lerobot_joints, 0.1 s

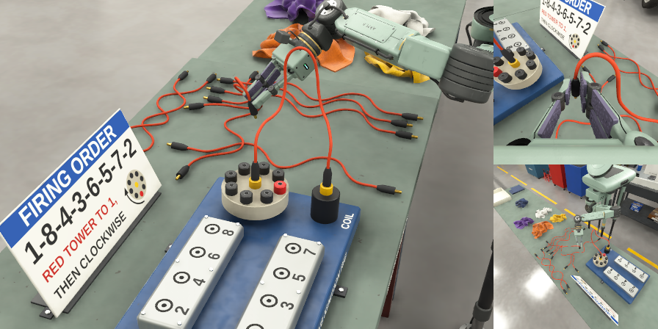R joints -93 109 81 125 124 86 -93, 674 339 179, 46 66 -59, 83 -55 2, 15. Torso joints 618. Base. Camera 124 1543 911, 35 -74 -57, -90 -43 0
{"j1.pos": -93.4, "j2.pos": 108.7, "j3.pos": 81.3, "j4.pos": 125.2, "j5.pos": 123.8, "j6.pos": 86.1, "j7.pos": -93.4, "grip.pos": 13, "t1.pos": 618.2, "forward.pos": 0.0, "left.pos": 0.0, "turn_left.pos": 0.0}

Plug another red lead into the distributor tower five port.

{"j1.pos": -85.6, "j2.pos": 111.2, "j3.pos": 88.5, "j4.pos": 117.4, "j5.pos": 130.4, "j6.pos": 97.8, "j7.pos": -105.4, "grip.pos": 0, "t1.pos": 618.1, "forward.pos": 0.0, "left.pos": 0.0, "turn_left.pos": 0.0}
